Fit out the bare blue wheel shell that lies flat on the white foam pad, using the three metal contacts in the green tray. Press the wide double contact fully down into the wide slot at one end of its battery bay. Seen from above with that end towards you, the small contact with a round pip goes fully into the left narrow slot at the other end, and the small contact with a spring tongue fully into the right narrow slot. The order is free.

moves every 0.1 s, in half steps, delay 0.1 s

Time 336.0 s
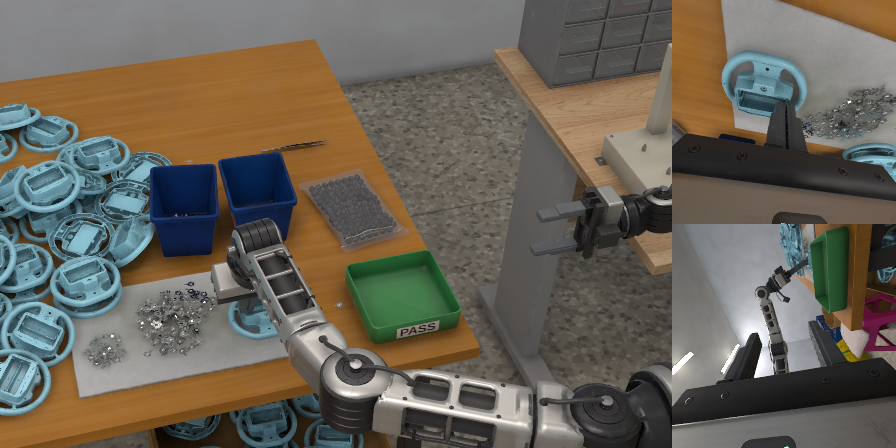C542 R586786574404500471500600500060e705780563 L473812556489593534405500468001e512762473

hold
hold
hold
hold
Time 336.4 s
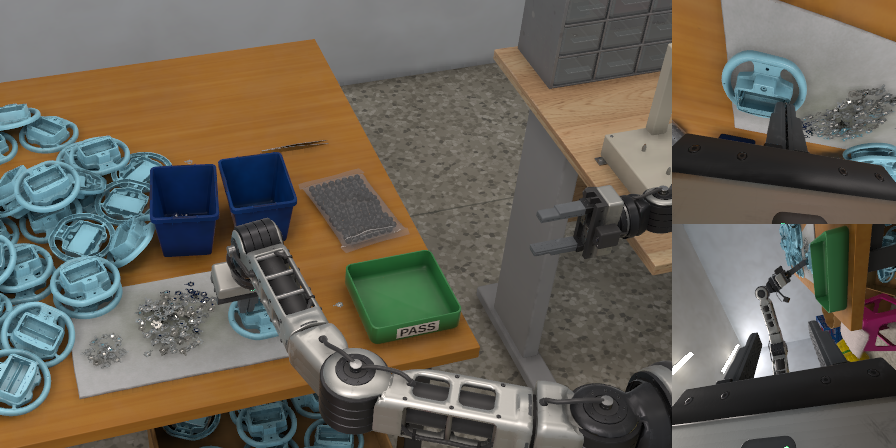C542 R586786574404500471500600500060e705780563 L473812556489593534405500468001e512762473

hold
hold
hold
hold
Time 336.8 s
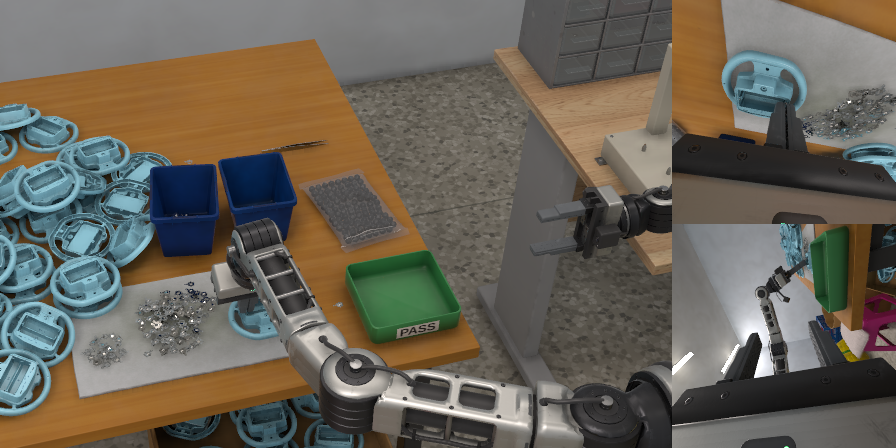C542 R586786574404500471500600500060e705780563 L473812556489593534405500468001e512762473

hold
hold
hold
hold
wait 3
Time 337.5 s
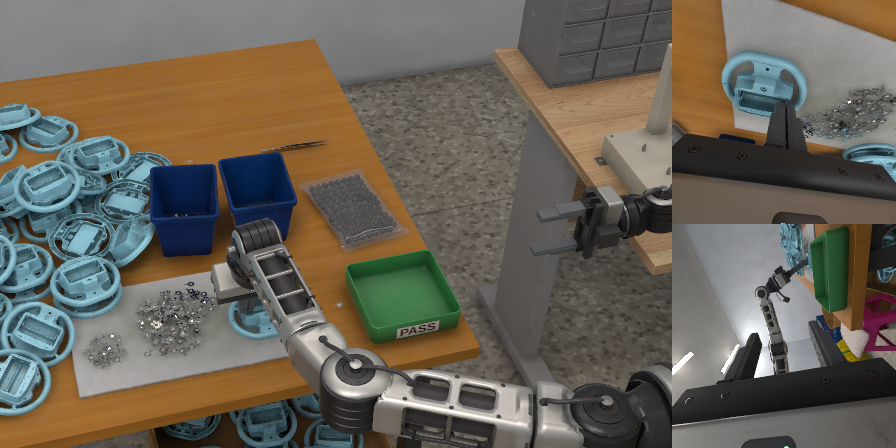C542 R586786574404500471500600500060e705780563 L473812556489593534405500468001e512762473

hold
hold
hold
hold
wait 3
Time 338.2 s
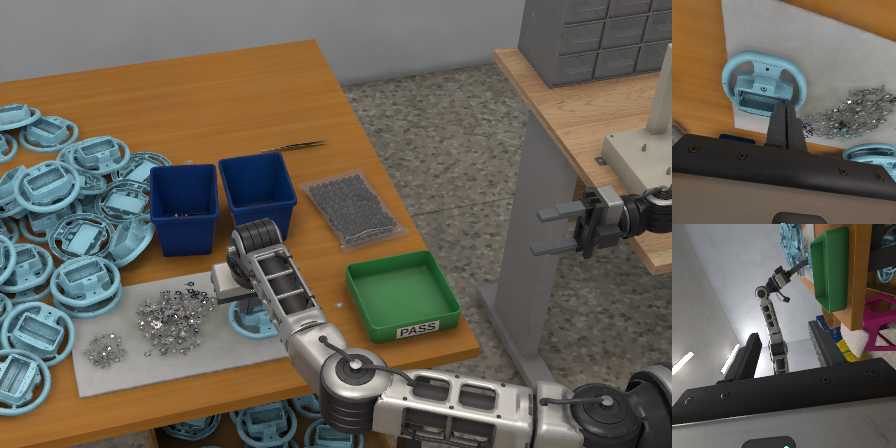C542 R586786574404500471500600500060e705780563 L473812556488593534405500468001e512762473

hold
L499504498
L499500498497500500512
L500500500
L500500500
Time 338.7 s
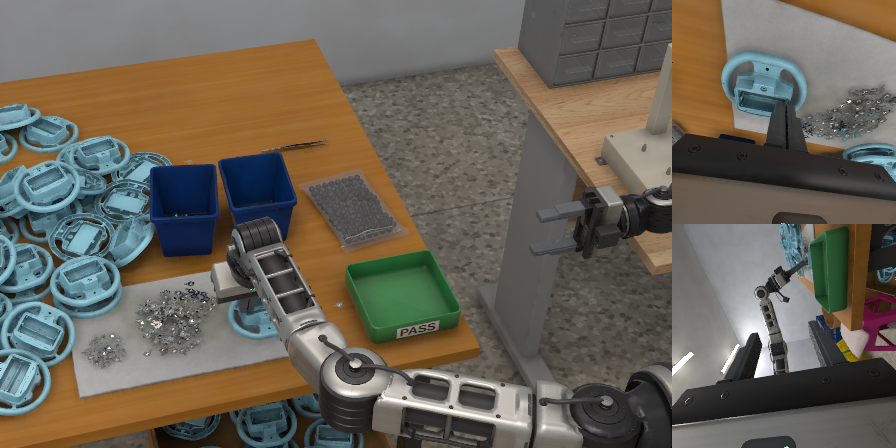C542 R586787574404500471500600500060e705780563 L473812556489594533405500468012e512762473

hold
hold
hold
L498500501500500500507
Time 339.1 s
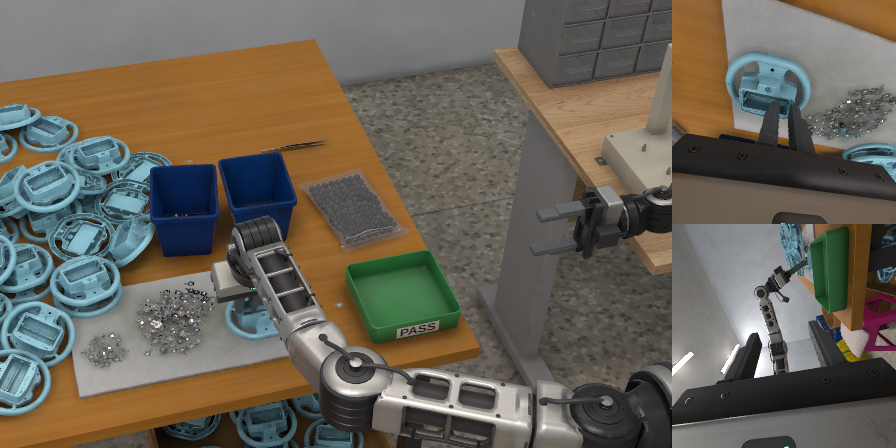C542 R586786574404500471500600500060e705780563 L473812556489594533405499468013e512762474

L498492501
L501484502497500500525
L514488507487498501500
L526498512476498503524
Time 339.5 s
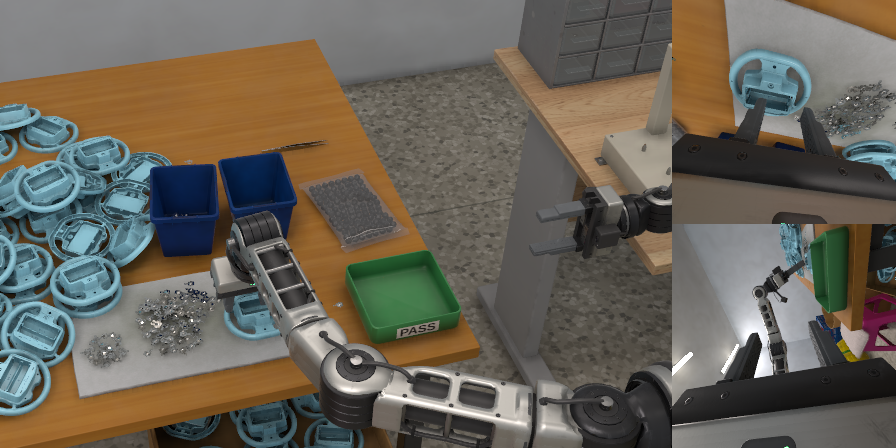C542 R586786574404500471500600500060e705780563 L474809556488595529405498468045e513761476

L532502512469500504500
L530502511471498504500
L519502507481498503500
hold
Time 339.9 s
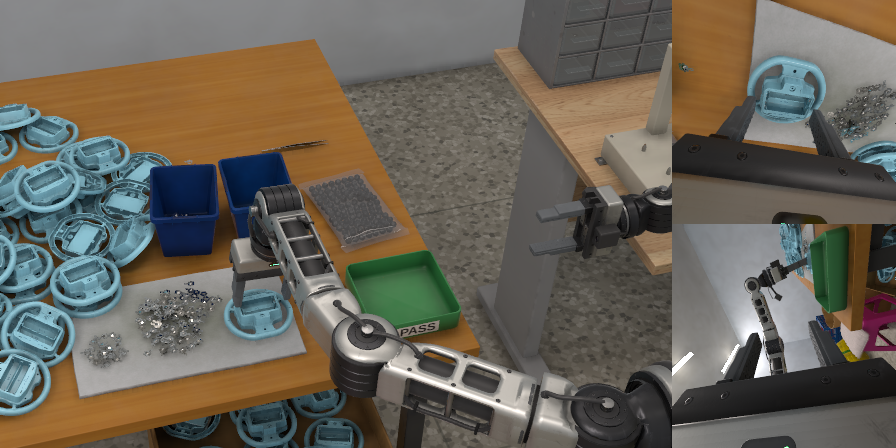C542 R586787574404500471500600500060e705780563 L480810559486598511406490468069e516760485

L500506500
L500510500
L500512500
L500512500
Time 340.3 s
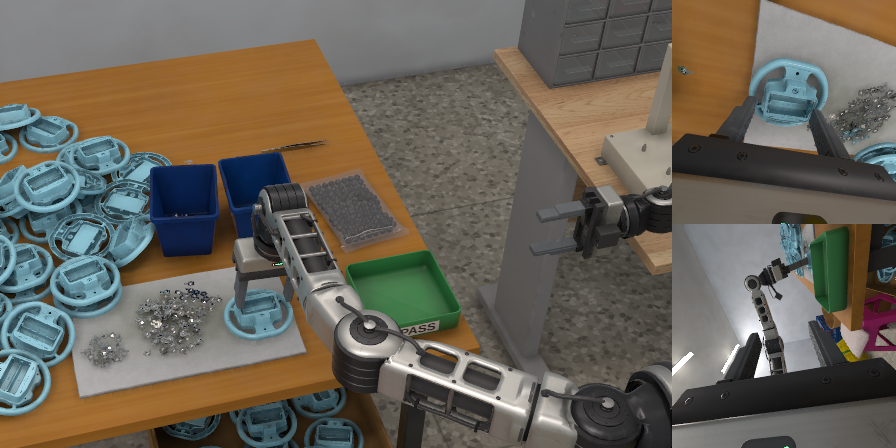C542 R586787574404500471500600500060e705780563 L480811559486599510406490468069e516760487

L500508500
hold
hold
L500488500
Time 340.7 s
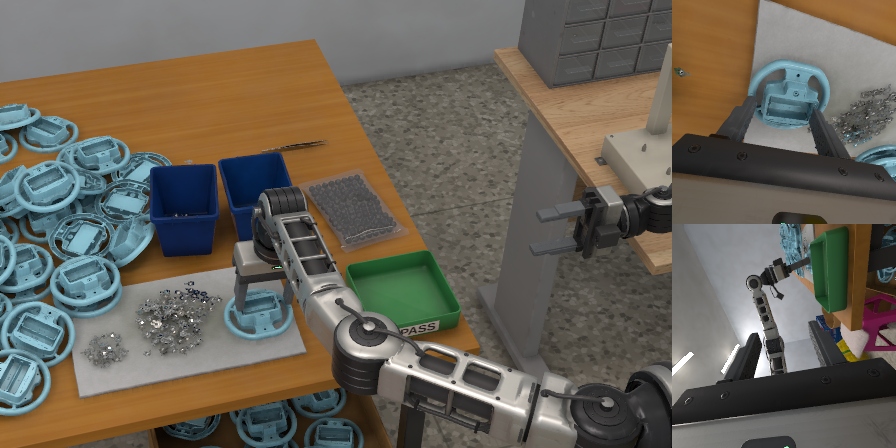C542 R586787574404500471500600500060e705780563 L480813559486598510406490468069e516761487

L497478500503500500477
L489480499516502500500
L476492497528502502466
L472498495534502502500
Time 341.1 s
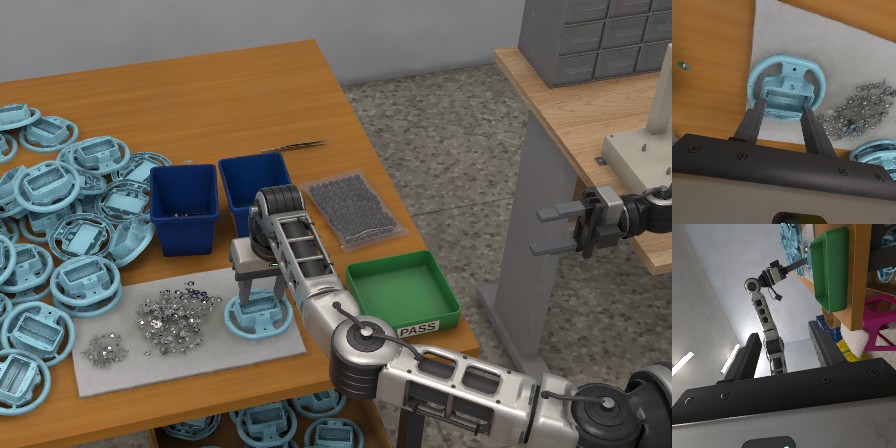C542 R586787574404500471500600500060e705780563 L478809558486597517406492468031e515760485

L473498497535502501477
L470498497535502501500e486508441
L472500495534502502500e490504443
L485504498521502503500
